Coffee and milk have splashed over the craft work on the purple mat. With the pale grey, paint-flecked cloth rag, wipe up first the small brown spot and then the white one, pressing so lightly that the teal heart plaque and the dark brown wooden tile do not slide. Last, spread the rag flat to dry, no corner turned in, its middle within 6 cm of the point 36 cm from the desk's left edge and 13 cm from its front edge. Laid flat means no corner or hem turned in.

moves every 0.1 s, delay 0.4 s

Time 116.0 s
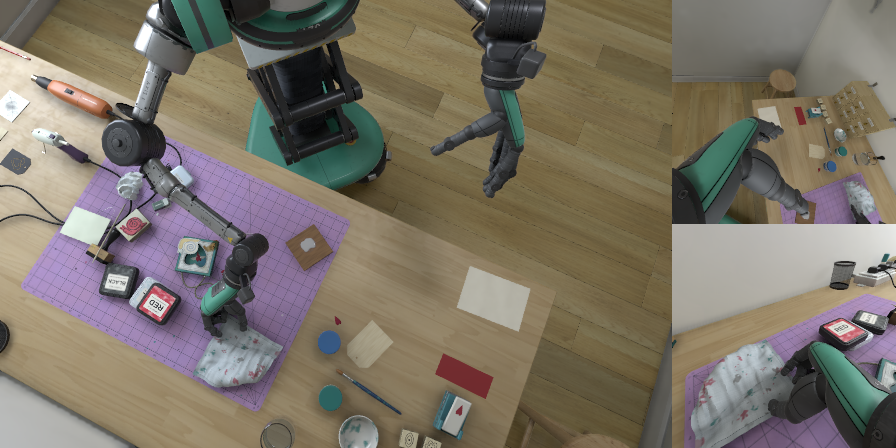C574 R445759264516579441403502476025t514518625i515572626m506543575r490540566l478539560e400712356 L556664322441564451419457541096t515512623i521394624m504394625r487393622l472396602e588689404

Rt500506500i500490499
Ri501490499
Rt500504500i501492499
Rt500505500i501493500
Rt499504500i500495500
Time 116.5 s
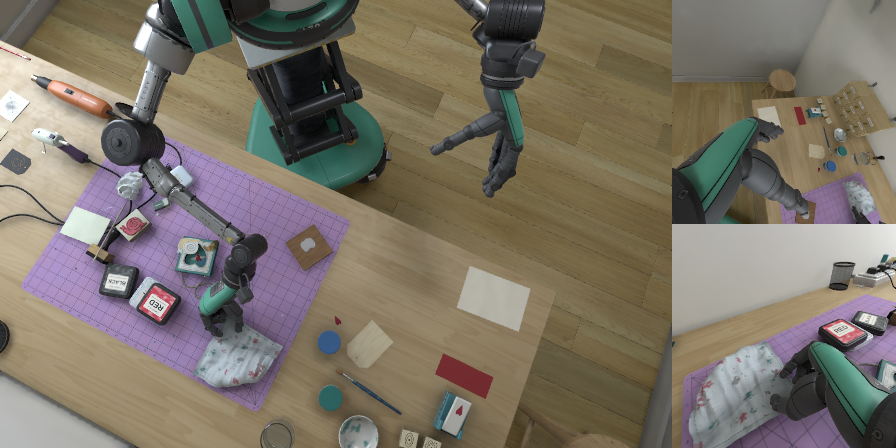C574 R444759264516579440403501476012t515526624i515564626m506543575r490540566l478539560e399712356 L556664322441564451419457541096t515512623i521394624m504394625r487393622l472396602e588689404

Rt499505500i500494500
Rt499506500i501493499
Rt499507500i501494499
Rt499507499i501495498
Rt498508499
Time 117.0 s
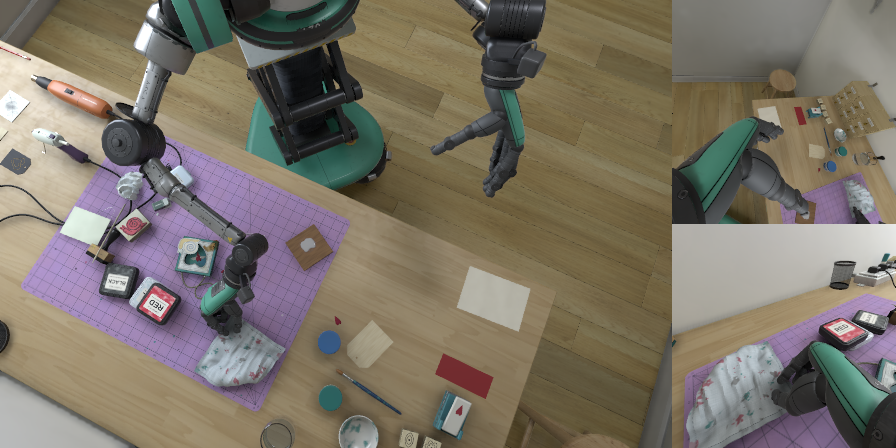C574 R444759264517579441403502476002t516532625i516554626m506543575r490540566l478539560e400712356 L556664322441564451419457541096t515512623i521394624m504394625r487393622l472396602e588689404

Rt498509499i500499500
R499501500500499500500t498502499i499506501
R499496500500496501500t498495498i498513501
R498490499499492501500t498487498i498517501
R499484496498487501500t499482498i499519500
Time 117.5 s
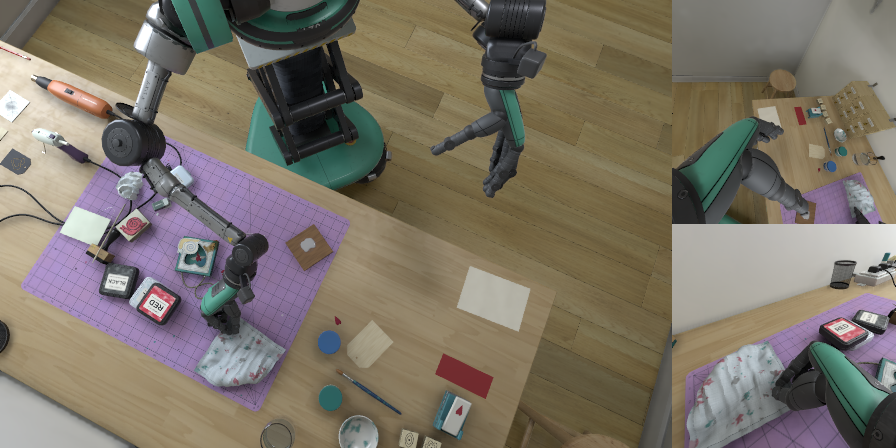C574 R445759264517579441403502476000t517536626i517549625m506543575r490540566l478539560e400712356 L556664322441564451419457541096t515512623i521394624m504394625r487393622l472396602e588689404

R499482493498483501500t500482500i499519500
R500485491499482500500
R500490489499482499500
R501494486499481499500
R500495484499481499500i500501500
